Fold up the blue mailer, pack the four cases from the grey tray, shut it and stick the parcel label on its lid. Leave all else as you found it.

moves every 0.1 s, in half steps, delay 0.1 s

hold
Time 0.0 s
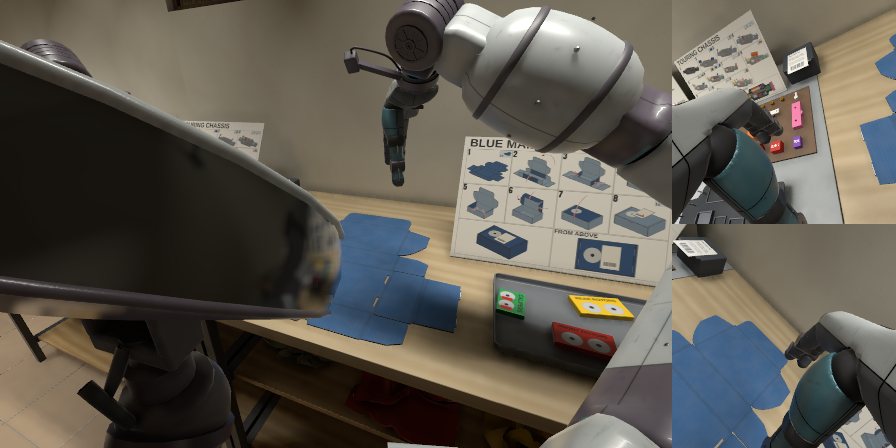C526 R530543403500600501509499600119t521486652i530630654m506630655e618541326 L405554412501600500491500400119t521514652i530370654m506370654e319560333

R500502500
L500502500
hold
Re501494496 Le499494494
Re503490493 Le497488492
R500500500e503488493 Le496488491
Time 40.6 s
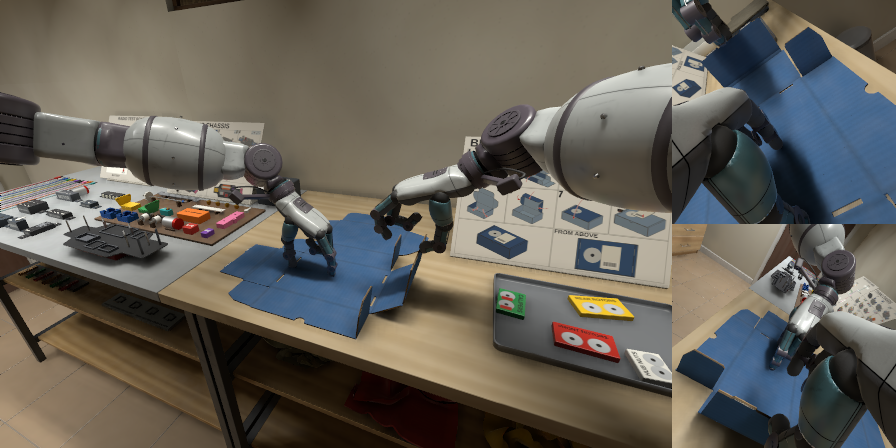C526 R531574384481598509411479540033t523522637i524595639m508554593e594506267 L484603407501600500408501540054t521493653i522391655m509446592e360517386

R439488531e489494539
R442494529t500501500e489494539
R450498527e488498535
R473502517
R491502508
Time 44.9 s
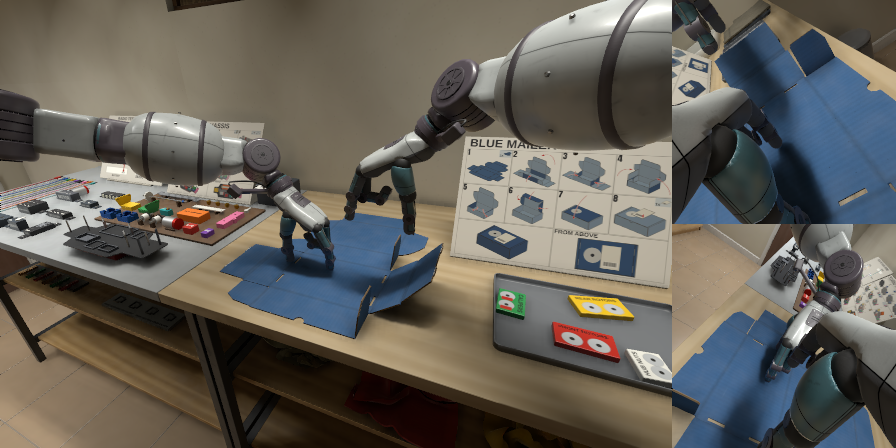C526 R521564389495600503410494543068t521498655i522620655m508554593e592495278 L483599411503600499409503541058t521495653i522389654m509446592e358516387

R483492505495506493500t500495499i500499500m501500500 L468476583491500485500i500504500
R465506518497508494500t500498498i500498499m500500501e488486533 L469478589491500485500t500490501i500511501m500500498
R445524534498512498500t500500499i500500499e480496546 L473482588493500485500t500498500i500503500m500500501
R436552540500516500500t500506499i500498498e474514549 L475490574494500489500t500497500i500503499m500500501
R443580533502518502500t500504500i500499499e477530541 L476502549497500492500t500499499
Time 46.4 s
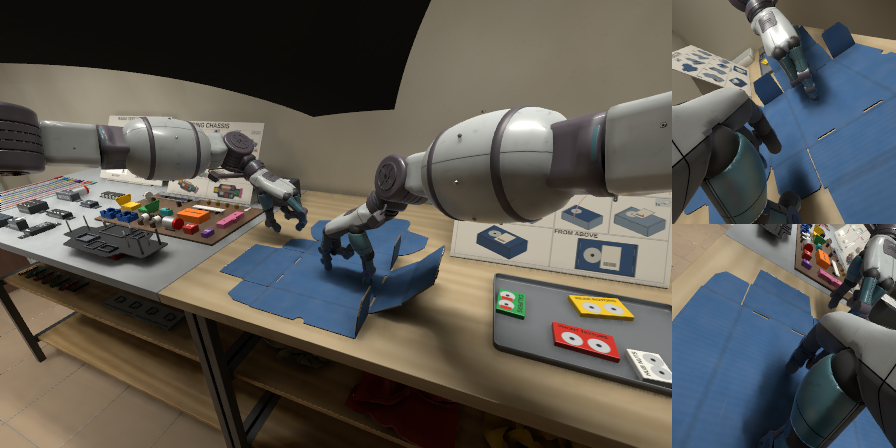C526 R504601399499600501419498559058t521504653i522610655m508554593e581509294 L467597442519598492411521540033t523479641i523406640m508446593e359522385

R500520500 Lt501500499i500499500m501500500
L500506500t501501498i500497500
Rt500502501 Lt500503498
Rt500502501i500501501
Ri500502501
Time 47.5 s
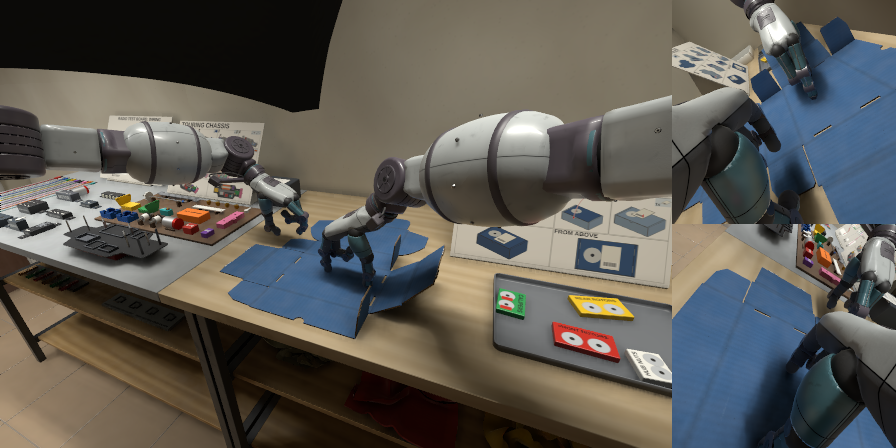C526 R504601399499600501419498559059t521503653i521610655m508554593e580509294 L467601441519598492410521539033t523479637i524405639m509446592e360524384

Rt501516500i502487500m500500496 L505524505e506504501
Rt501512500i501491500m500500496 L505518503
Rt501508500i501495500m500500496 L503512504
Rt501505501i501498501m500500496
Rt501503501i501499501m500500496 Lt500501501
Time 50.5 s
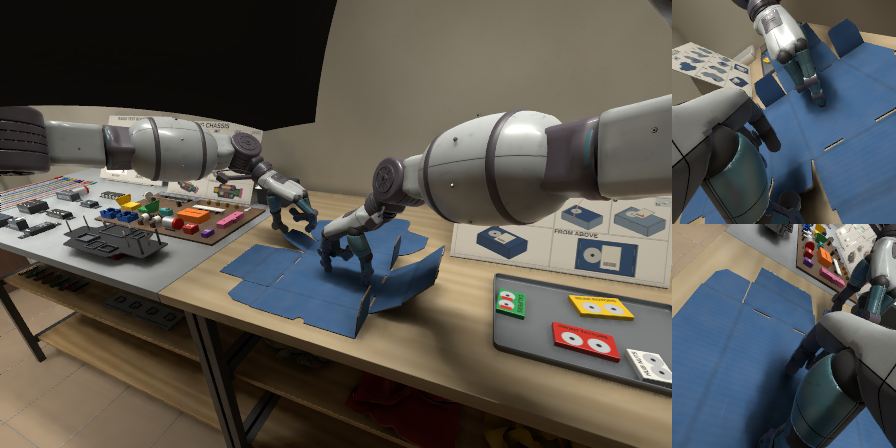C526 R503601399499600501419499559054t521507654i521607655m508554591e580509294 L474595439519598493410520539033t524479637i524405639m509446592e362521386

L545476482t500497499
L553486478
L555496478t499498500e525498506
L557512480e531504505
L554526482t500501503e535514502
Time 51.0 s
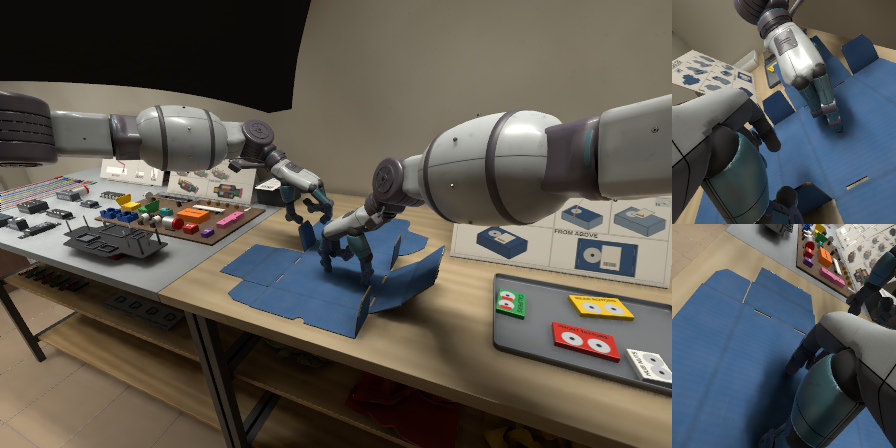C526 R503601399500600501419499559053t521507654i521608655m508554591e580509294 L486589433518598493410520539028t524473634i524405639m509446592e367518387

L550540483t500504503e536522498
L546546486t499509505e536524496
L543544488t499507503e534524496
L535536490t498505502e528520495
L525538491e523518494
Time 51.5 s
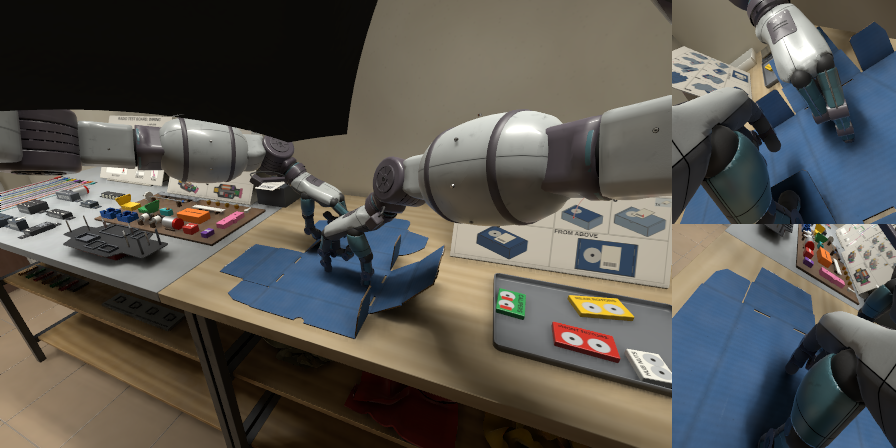C526 R503601399499600501419499559054t521507654i521608655m508554591e580509294 L497598429519598492410520539034t522480639i524405639m509446592e376524387

L517532495t499501500
Lt501500499
L502504502t501499499
L489484508
L478470512t501498499
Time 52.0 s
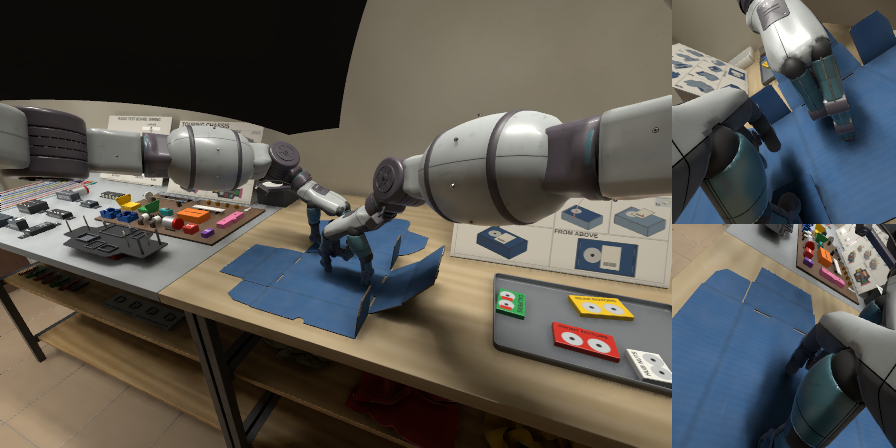C526 R503601399499600501419499559054t521507654i521608655m508554591e580509294 L499601428519598492410520539035t523481638i524405639m509446592e378525386

L467468518
L459476522
L456488524e468488502
L449496523e465490500
L438496507e446492495
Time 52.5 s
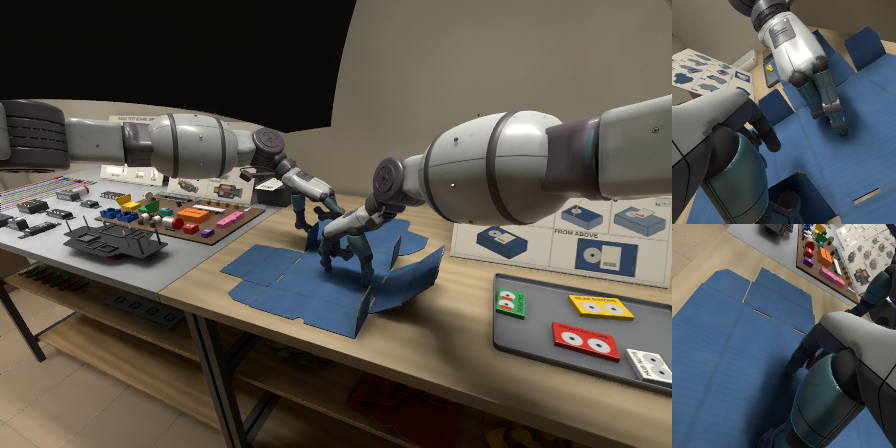C526 R503601399499600501419499559054t521507654i521608655m508554591e580509294 L487593433519598492410521539033t523479638i524405639m509446592e368521387

L423492491e423490489
L412488473e403488483
L408490462e396486476
L416498442e397488470
L430504425e405488466
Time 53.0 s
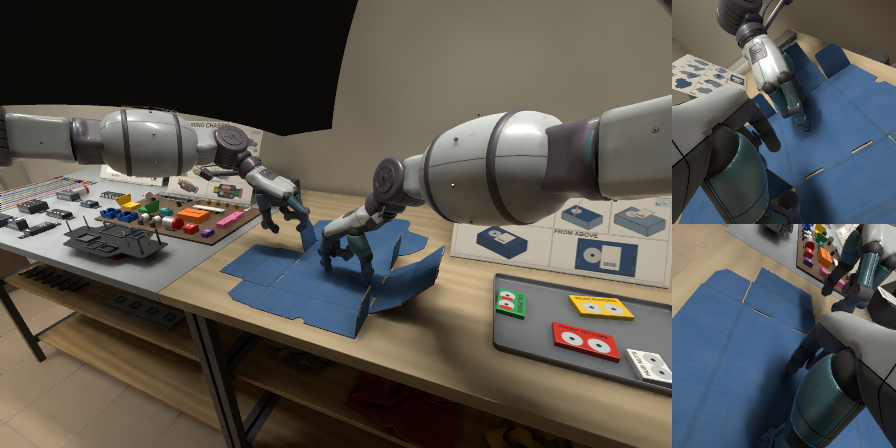C526 R503601399499600501419499559054t521507654i521608655m508554591e580509294 L467590426519598493410520539033t523479638i524405639m509446592e348518383

L438510414e410490463
L441510411e416490462
L443512411e420488459
L446516414e428488460
L462526436
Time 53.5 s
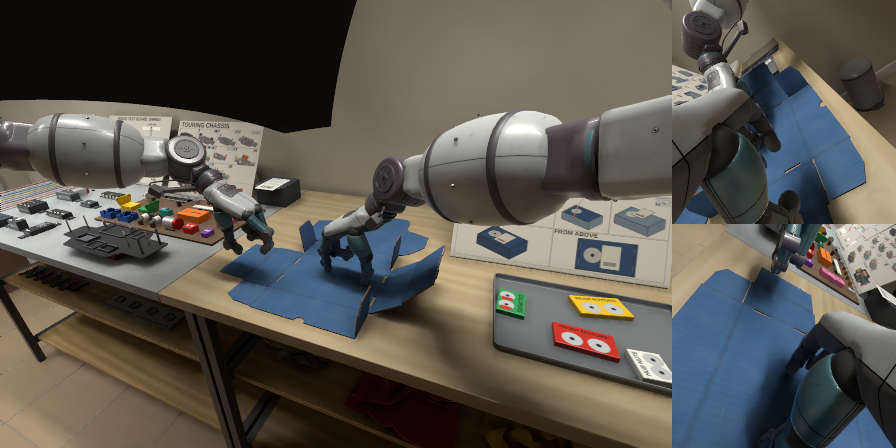C526 R503601399499600501419499559054t521507654i521608655m508554591e580509294 L450592402519598493410520539033t523479638i524405639m509446592e324515373

L478540459
L493534483
hold
hold
hold
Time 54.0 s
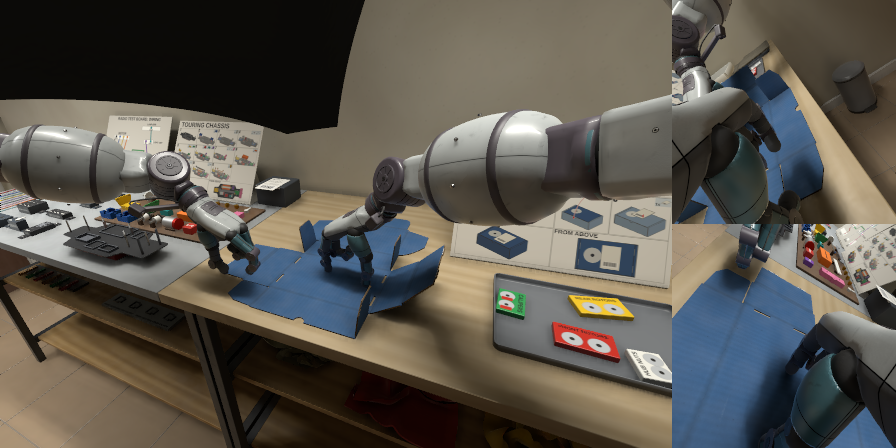C526 R503601399499600501419499559054t521507654i521608655m508554591e580509294 L446597394519598492410521539033t523479638i524405639m509446592e317515368

hold
hold
L503504504
L505506505
hold
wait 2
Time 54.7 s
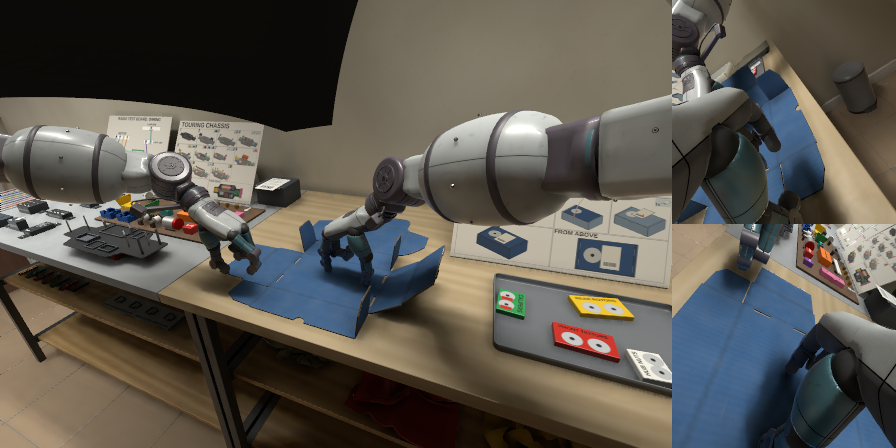C526 R503601399499600501419499559054t521507654i521608655m508554591e580509294 L446598394519598492410521539033t523479638i524405639m509446592e318516368

L500522502
L500540500
L500544498
L502532502
L503524504
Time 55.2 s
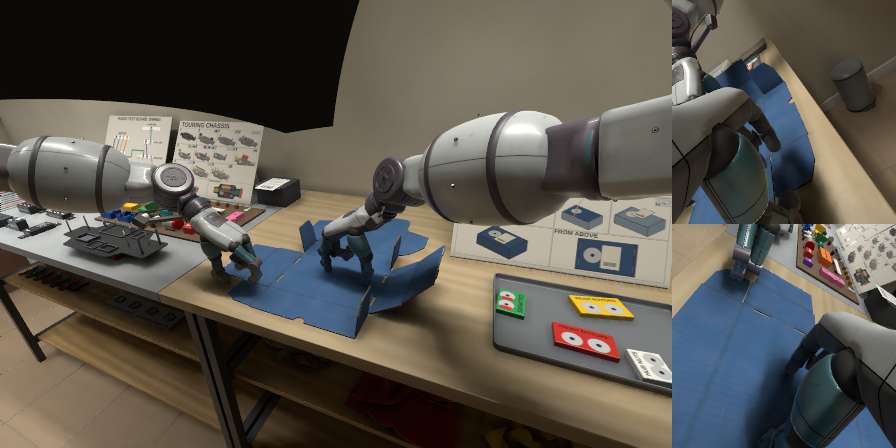C526 R503601399499600501419499559054t521507654i521608655m508554591e580509294 L446605394519598492410521539033t523479638i524405639m509446592e319519368

L503518504
L502512502
hold
Lt500501502
L504510501
hold
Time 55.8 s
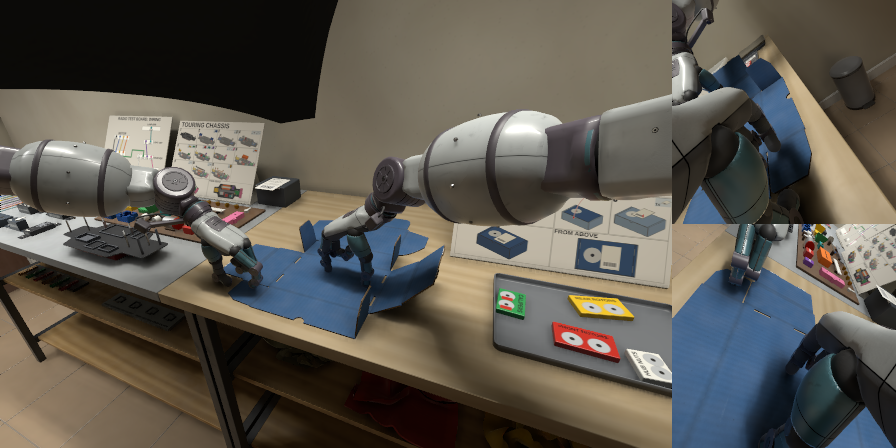C526 R503601399499600501419499559054t521507654i521608655m508554591e580509294 L446606394519598493410520539033t523478637i524405639m509446592e319520368

L510510498t500501502e507500505
L517510495
L521508494t500501502
L521508494
hold
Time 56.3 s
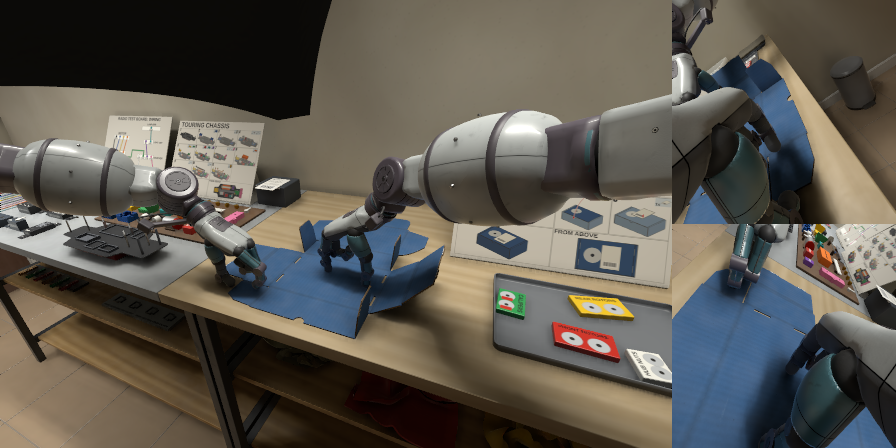C526 R503601399499600501419499559054t521507654i521608655m508554591e580509294 L449606393518598493410520539034t523479638i524405639m509446592e321519369

hold
R504530497
hold
L504508501t501500502
L506502499
L508494499
L508488499t502499500
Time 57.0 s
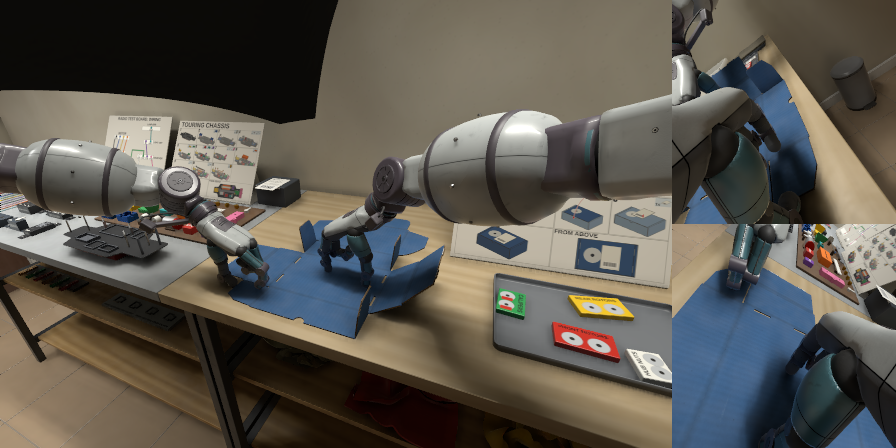C526 R503601399499600501419499559054t521507654i521608655m508554591e580509294 L450605392519598493410520539035t523481639i524405639m509446592e321519369

L508480501t502497499
L510474498
L511474496t501496498
L511484496t500495498
Lt500495497
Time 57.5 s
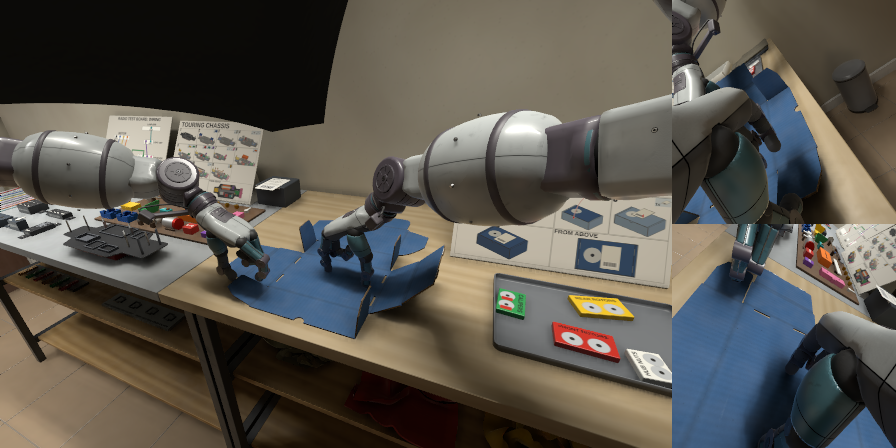C526 R503601399499600501419499559054t521507654i521608655m508554591e580509294 L451600392519598493410520539036t524481640i524405639m509446592e321517370

hold
Lt500495497
hold
hold
hold
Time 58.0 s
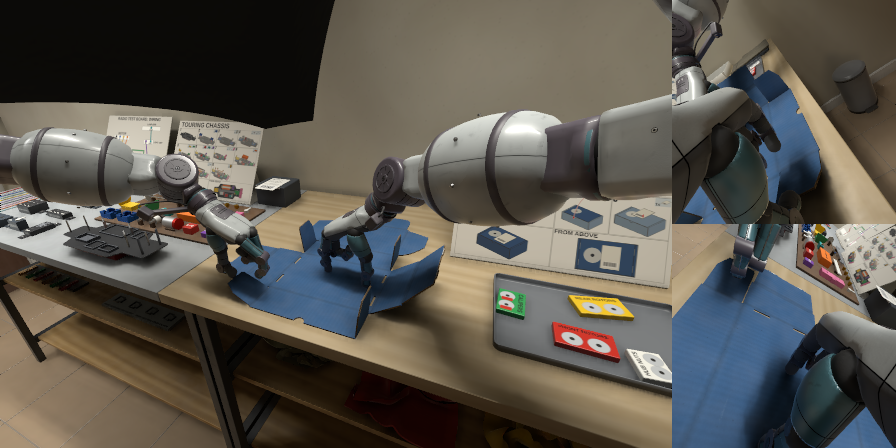C526 R503601399499600501419499559054t521506654i521607655m508554591e580509294 L451599392519598493410520539033t524479638i524405639m509446592e320517370

L517490493
L528474489t499496499e510488512
L540468485
L546476484
L551486481
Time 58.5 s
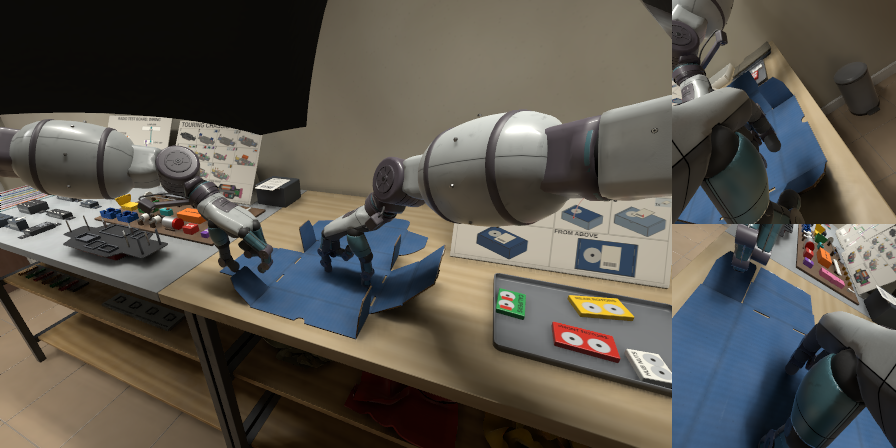C526 R503601399499600501419499559054t521506654i521607655m508554591e580509294 L454593390519598493410520538033t524479637i524405639m509446592e322514371

L555496478
L555512478t498499502
L553528480e539518515
L550540483t499506505e541522515
L546546486t499511506e539526511
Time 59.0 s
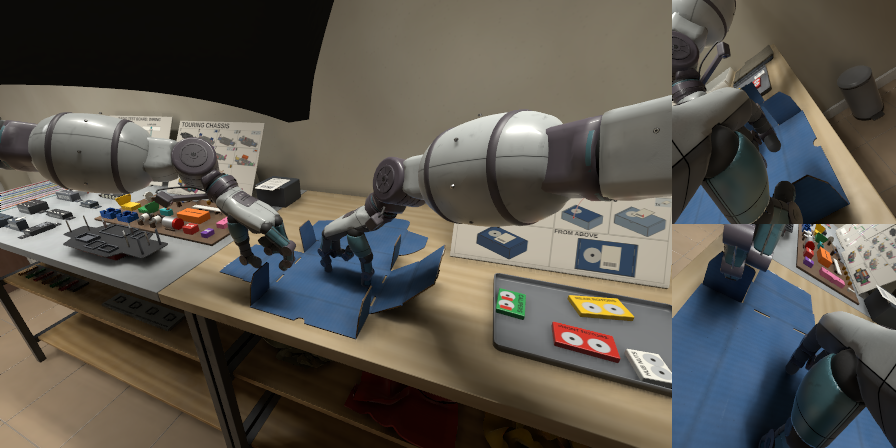C526 R503601399500600501419499559054t520507654i521608655m508554591e580509294 L467590384518598493410520539023t523468633i524405639m509446592e330515376

L542538486t499507503
L535532492t500504501
L525536491
L519534495t500501499
L512524498
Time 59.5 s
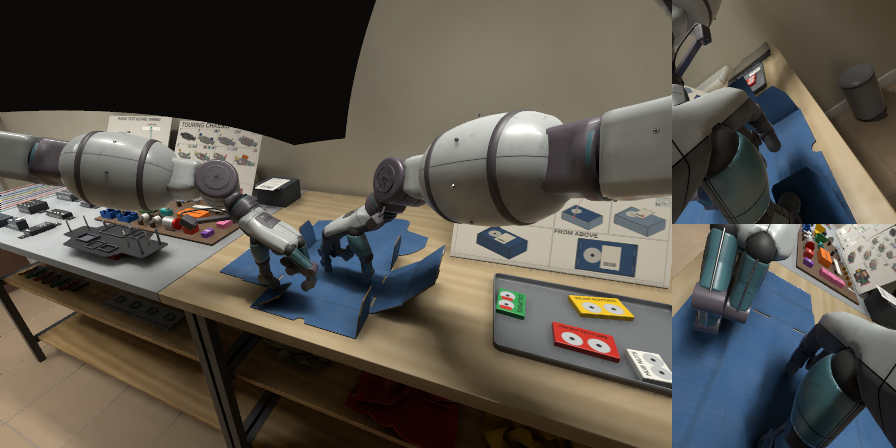C526 R503601399499600501419499559054t521507654i521608655m508554591e580509294 L477600381519598492410521539035t522481639i524405639m509446592e339522378

L504510501
L493488505t501499499
L482470511
L470466515t501499500
L463472521t501499500e466474494
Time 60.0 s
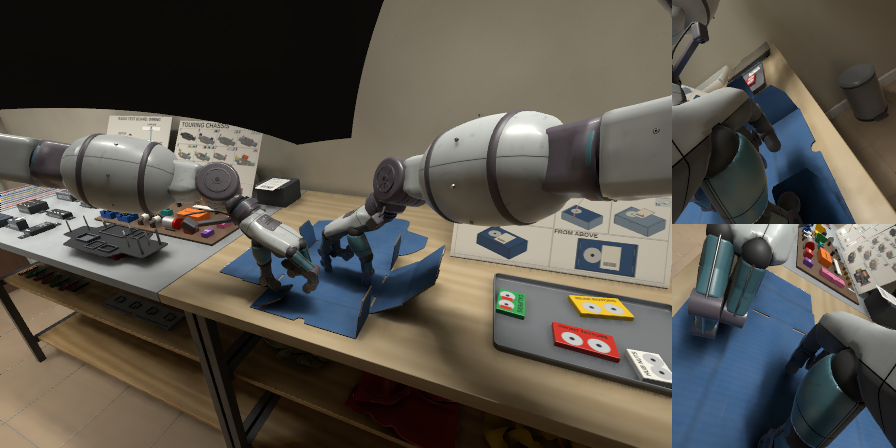C526 R503601399499600501419499559054t521506654i522608655m508554591e580509294 L475598381519598492410521539034t523480638i524405639m509446592e336520377

L457482522
L456490524t499501503i499499503
L455488518501500506500t499501503
L460476513504500509500
L465466510504500513500t499502504i499497504
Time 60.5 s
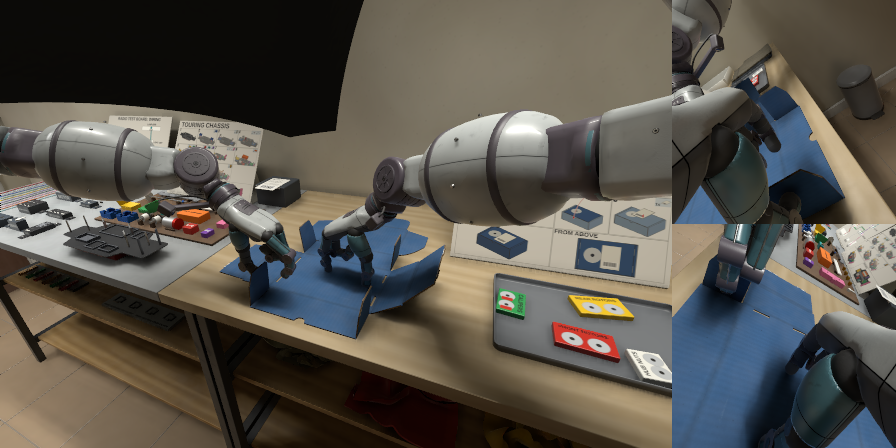C526 R503601399499600501419499559054t521506654i521608655m508554591e580509294 L465593385518598493410520539035t523480640i523403642m509446592e328516375

L472468505505500515500
L485480505
L497494505t500501501i500500501
Lt500501501
hold
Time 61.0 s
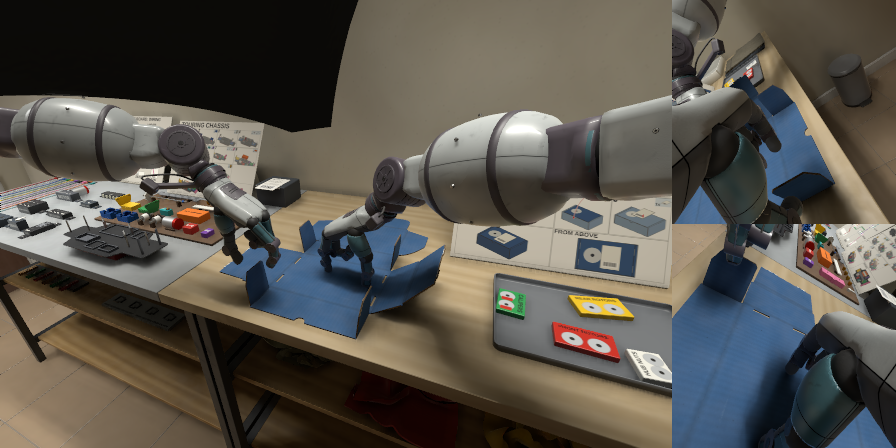C526 R503601399499600501419499559054t521506654i521608655m508554591e580509294 L458586386510599497409511539039t522482644i522400646m509446592e324510375

hold
Lt501503502i500496503m499500505
Lt501512507i502486508m498496525
Lt501521507i504477507m497471550
Lt493523504i506481504m498434553
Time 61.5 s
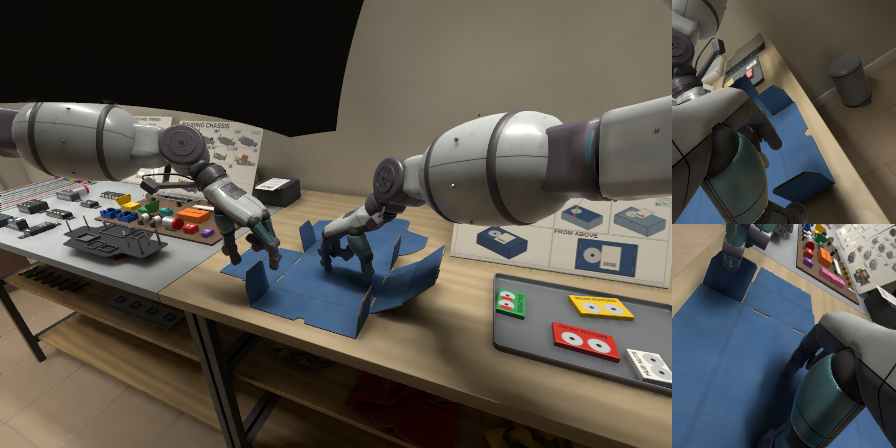C526 R503601399499600501419499559054t521506654i521608655m508554591e580509294 L458586387510599496409511539063t523496651i524385654m507440622e325510375

Lt496517500i503489500m499438533
Lt501509499i504494499m500457510
Lt503504500i503496499m500480500
Lt502502500
hold
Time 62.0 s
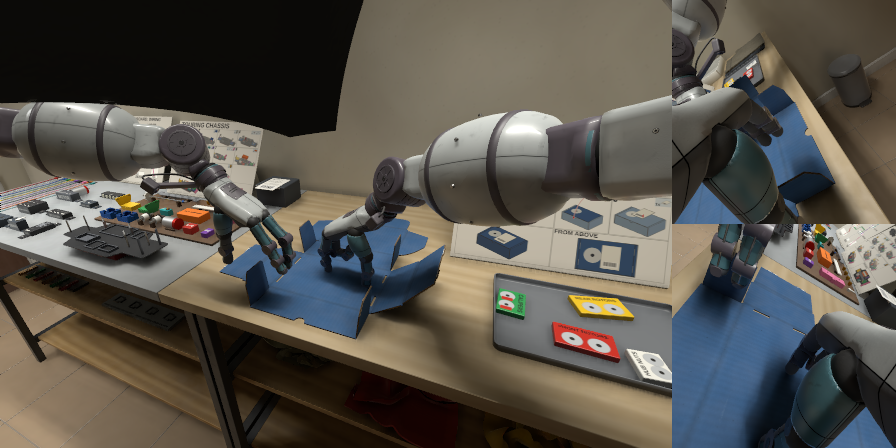C526 R503601399499600501419499559054t521506654i521608655m508554591e580509294 L458586387510599496409511539119t521513652i530371654m506372655e325510375

Li500499500
hold
Lt500498501i500502501m500503500
L500504500504500501500i500503501
L500504498510500500500t500495502m500502500e492488499
L497502496512500498500t500496501i500504501m500503500
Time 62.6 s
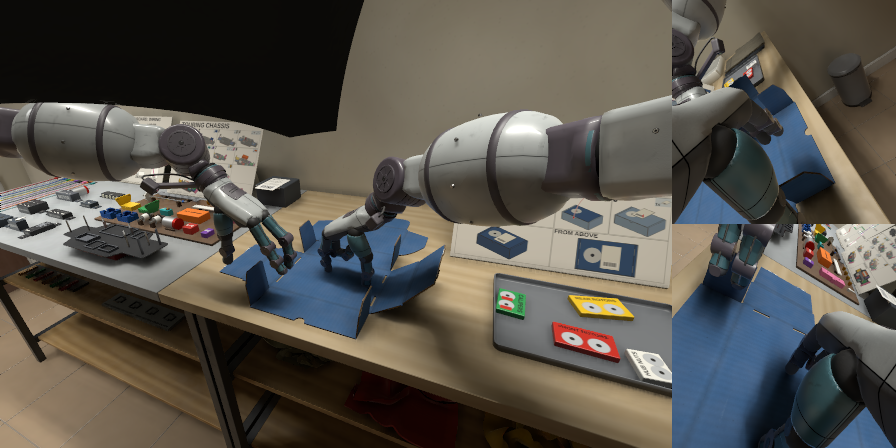C526 R503601399499600501419499559054t521506654i521608655m508554591e580509294 L458586386510599497409510539119t521513652i530372654m506372655e324509375

L498502498512500498500t500495501i500504501
L498504498512500498500t500485503i500510502m500506500
L500504498512500498500t500498500i500501500m500502500
L497504496512500498500t500500499i500501499m500504500
L498504498512498498500i500500499m500505500
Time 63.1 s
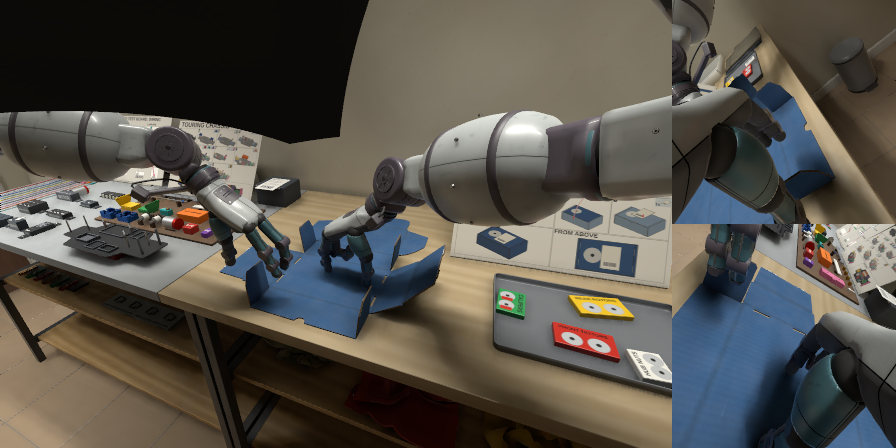C526 R503601399499600501419499559054t521506654i521608655m508554591e580509294 L457586385512599510409507541104t521503654i530379656m506377654e321507373

L498504498512498498500i500502499
L498504498512500498500t500499499i500503500m500505500
L500506498512500498500t500496500i500504500m500505500
L500506498512500500500t500495500i500504500m500505500
L500506498512500500500t500495500i500504500m500505500
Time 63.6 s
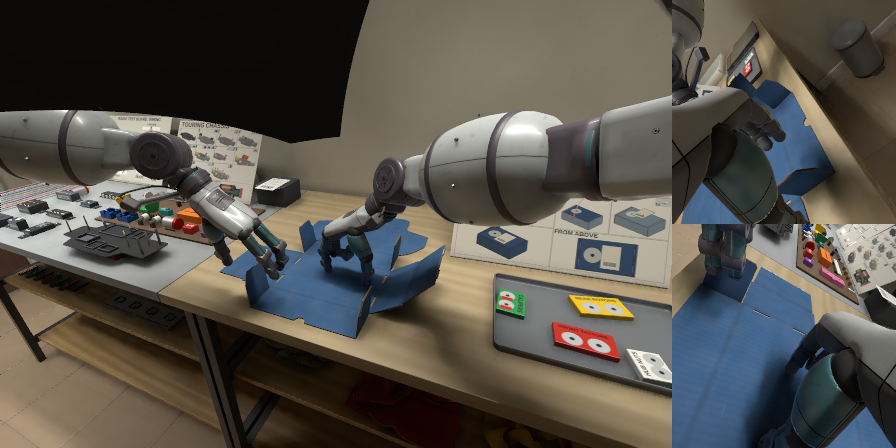C526 R503601399499600501419499559054t521506654i521608655m508554591e580509294 L456587384513597520409504540098t521502653i530383655m506384654e318507372

L500504498512498498500t500496500i500504500m500505500
L498506500512498498500t500496500i500504500m500504500e491496495
L498506498510500498500t500496500i500504500m500505500
L500506500510500498500t500496500i500504500
L500508500508500499500t500496500i500504500m500505500
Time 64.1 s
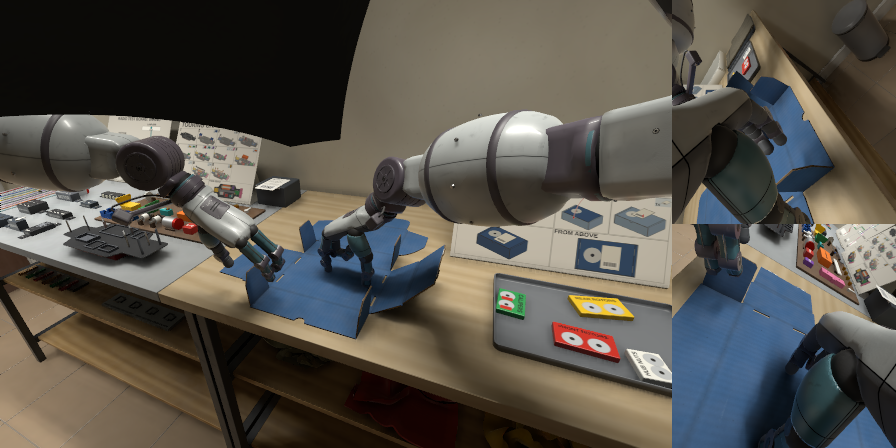C526 R503601399499600501419499559054t521506654i521608655m508554591e580509294 L455587384514594531408501540084t521495653i530389655m506391654e316506371

L500510500t500496500i500504500
L500514502t500496500i500504500m500505500
L500516502t500496500i500504500
L500516502t500496500i500504500m500505500
L500516502t500496500i500504500
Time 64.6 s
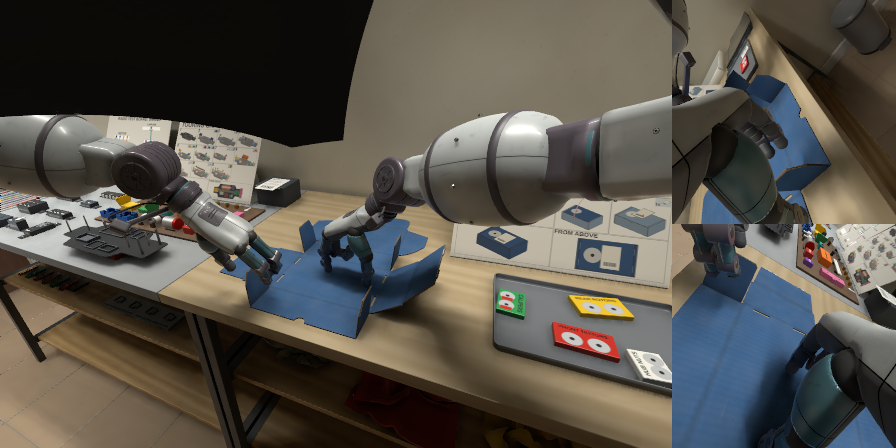C526 R503601399499600501419499559054t521506654i521608655m508554591e580509294 L455590383515593534408500540072t521490653i530396655m506398655e316508370

L503516504t500494500i500505500m500505500
L503516504t500496500i500505500m500504500
L503516504t500495500i500505500m500505500
L501516504t500496500i500505500m500504500
L501516504t500495500i500505500m500505500
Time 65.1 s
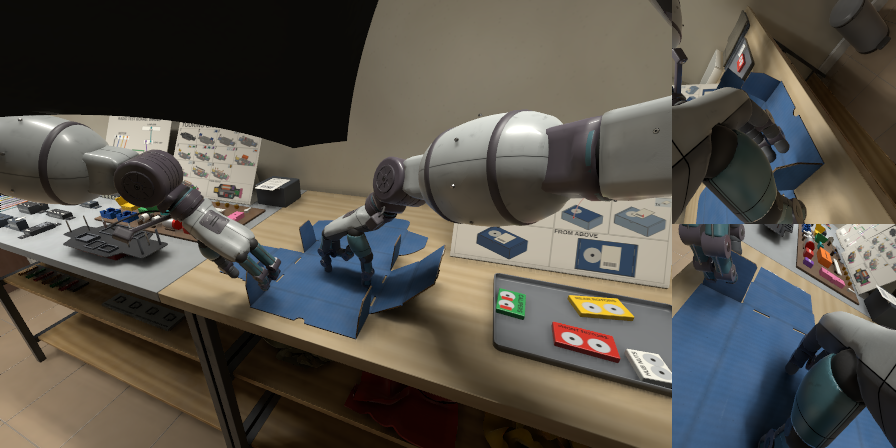C526 R503601399499600501419499559054t521506654i521608655m508554591e580509294 L455593383515593534408500540059t521483653i530403655m506405655e316510370

L503518504t500496500i500506500
L503518504t500495500i500506500m500505500
L501516504t500496500i500505500
L500514502t500496500
L502510502t500496500i500502500
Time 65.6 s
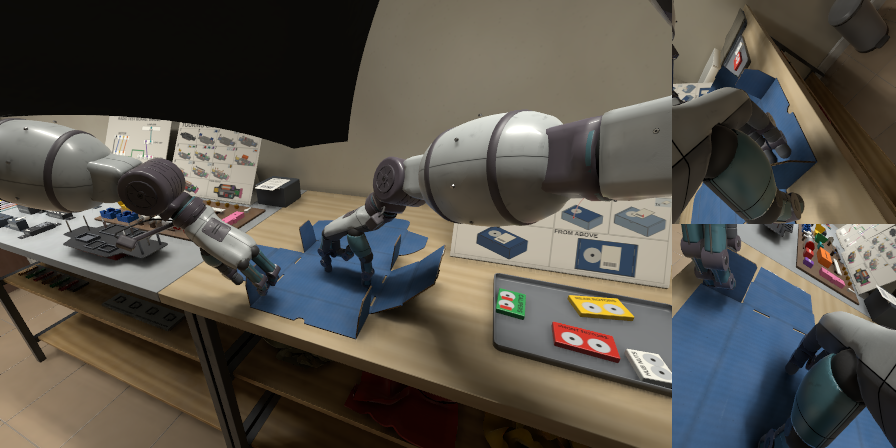C526 R503601399499600501419499559054t521506654i521608655m508554591e580509294 L455597383515593534408500540043t521476653i530412655m506412654e317512369

Lt500496499i500504499m500502499
Lt500491498i500507498m500504499
Lt500499500i500499500m499500500
Lt500499500i500500501m500499500
R504532497 L503504504t500502501i500498501m500500501
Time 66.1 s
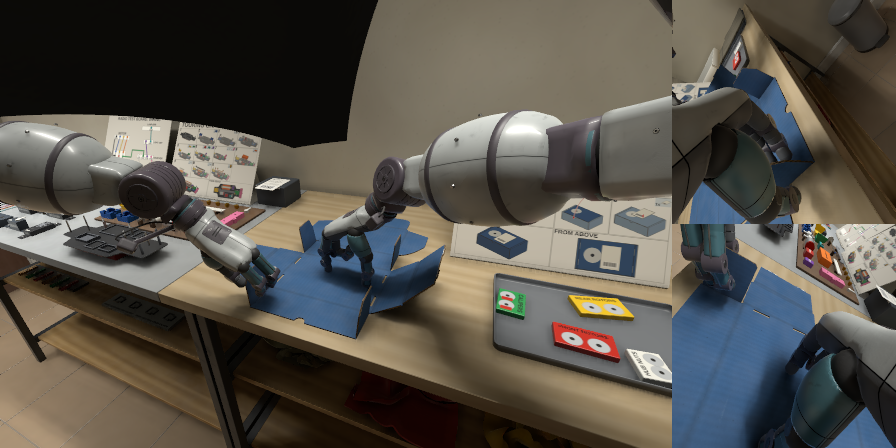C526 R503601399499600501419499559054t521506654i521608655m508554591e580509294 L455598383515593534408500540034t522469652i530416654m506415654e317512369

R504534497 L502506502t500497500i500503500m500503500
L502508502t500500501i500501500m500501500
L502508502t500495499i500505499m500501499
Lt500499500i500501500m500501500
L504506501t500496500i500504500m500504500
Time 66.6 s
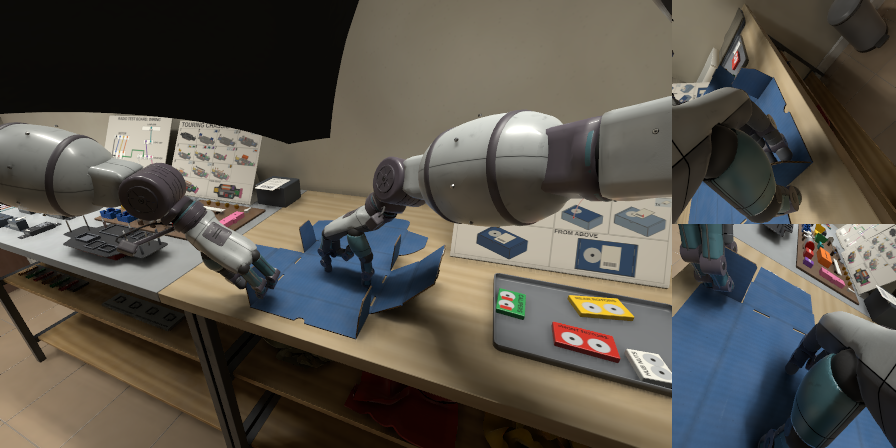C526 R503601399499600501419499559054t521506654i521608655m508554591e580509294 L455599383515593534408500540031t522468653i529418654m506416654e317512369

L504506501
Lt500497500i500503500m500504500
L503504504t500499500i501500500m500500501
Lt500495499i500503499m500501500
Lt499500500i500501500m500501500
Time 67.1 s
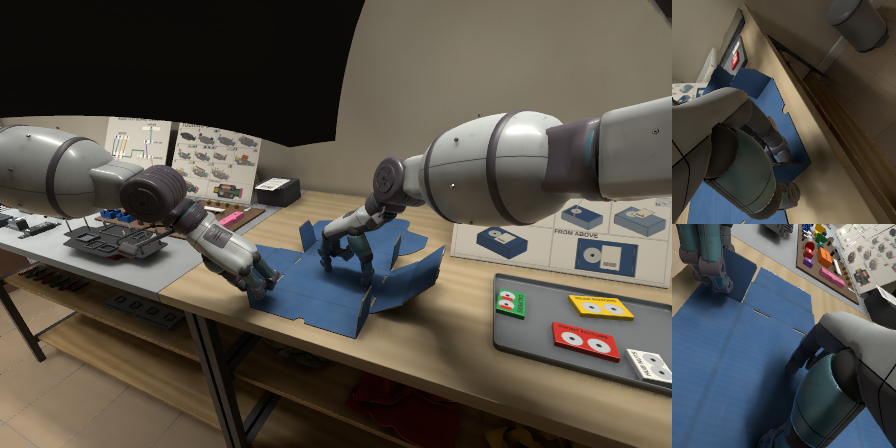C526 R503601399499600501419499559054t521506654i521608655m508554591e580509294 L456599382515593534408500540023t522464653i530422654m506420654e318513369

Lt500497500i500503500m500505500
Lt500498501i500503501
Lt500497500i500504500m500505500
Lt500496500i500505500m500505500
Lt500495500i500505500m500505500
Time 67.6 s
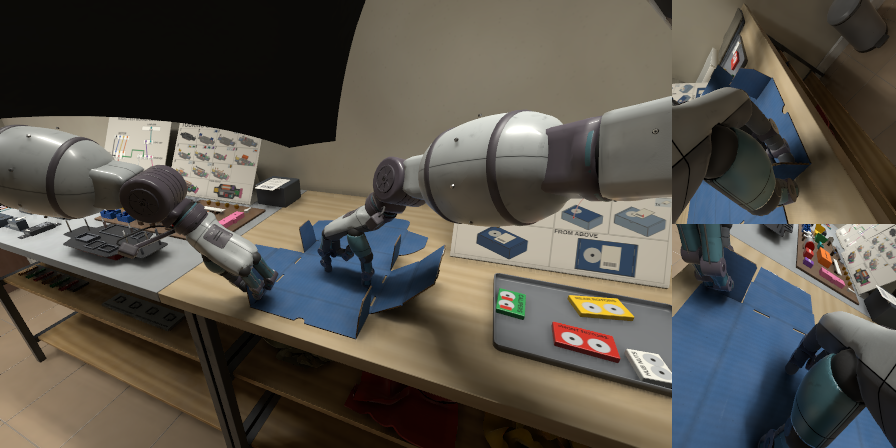C526 R503601399499600501419499559054t521506654i521608655m508554591e580509294 L456599382515593534408500540012t522460653i530427654m506427655e318513369

Li500505500m500505500
Lt500496500i500505500m500505500
Lt500496500i500505500m500505500
Lt500495500i500501500m500504500
Lt500494498i500505498m500501499
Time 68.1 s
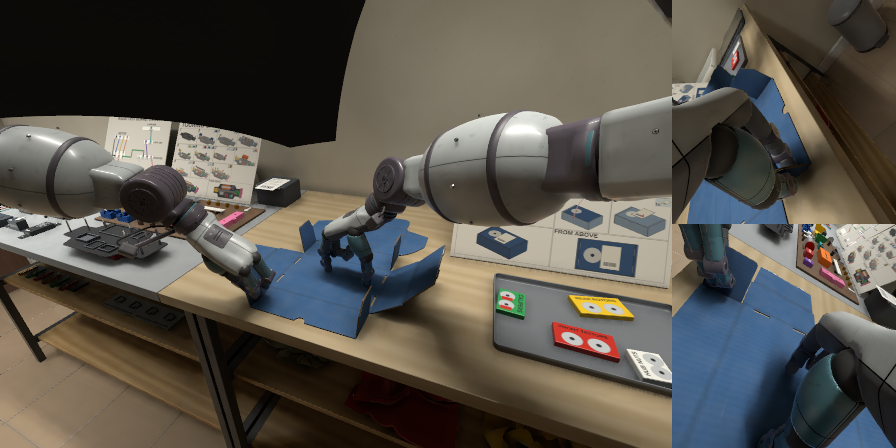C526 R503601399499600501419499559054t521506654i521608655m508554591e580509294 L456599382515593534408500540001t522455654i530432655m506434655e318513369

Lt501485494i500510495m500503497
Lt502478491i499516493m500506496
hold
Li499516494m501507497
L501500506496500503500
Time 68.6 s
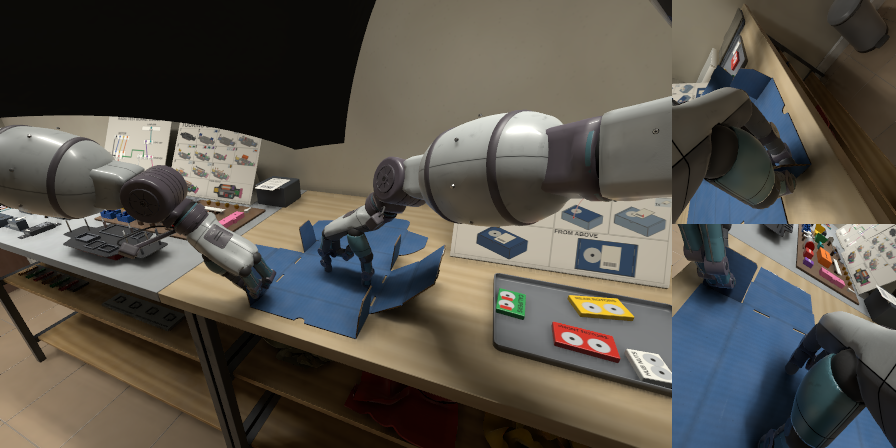C526 R503601399499600501419499559054t521506654i522608655m508554591e580509294 L456599382515593534408500540000t521452652i529433654m506434654e318513370

L506494513485500507500
L512488520472500513500
L513484526466500516500
L513484528464500517500e546480532
L513486530464500517500
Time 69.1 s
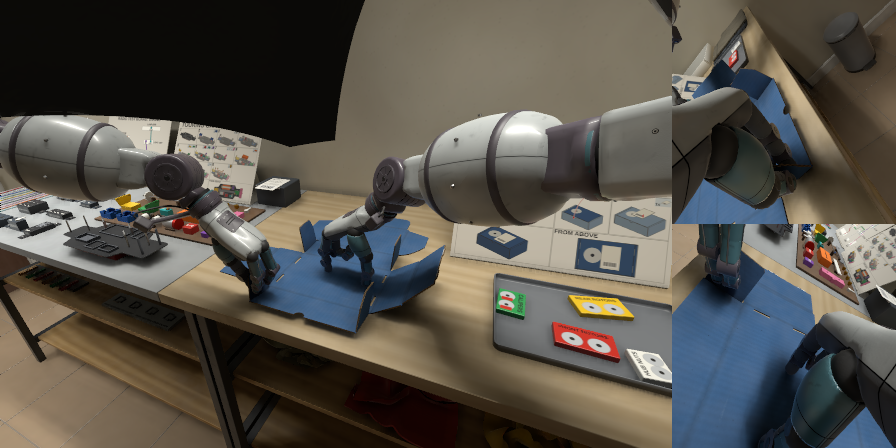C526 R503601399499600501419499559054t521506654i521608655m508554591e580509295 L457597385506599512408500540000t522452652i530434655m506434654e326509376

L514486532464500517500
L513488530464500517500
L516488534464500517500
L516492534464500517500
L517494536466500516500e565508525
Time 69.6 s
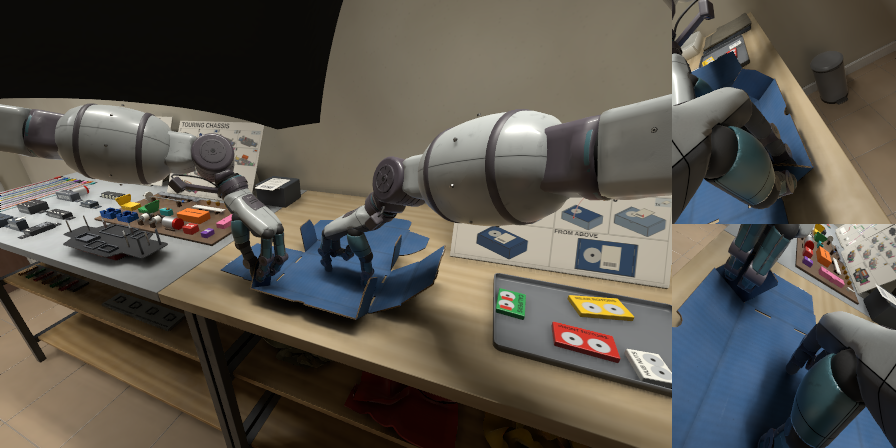C526 R503601399500600501419499559054t521507654i521608655m508554591e580509295 L459594389493598483408500540000t522452652i530434655m506434654e337510381

L517498536466500516500e569508522
L517502536464500517500e573514520
L517506536464500517500
L517508536466500516500
L517512536468500516500
